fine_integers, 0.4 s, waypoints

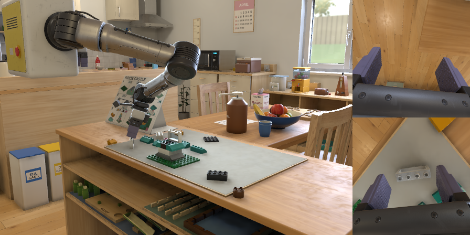R 309 -132 72, -29 17 -94, 53 85 -1, 79. L 372 525 333, 0 0 -100, 0 -100 0, 94. Base. Camera -397 -1330 413, 61 77 -20, 78 -62 -1
30911,-13229,7233,-7783,-26977,-1267,7865,37236,52503,33338,31412,2,7,9400,0,0,0

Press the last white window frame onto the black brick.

30621,-12809,6894,-8774,-30096,-50,7865,37235,52533,33363,31418,0,8,9400,2,-7,0
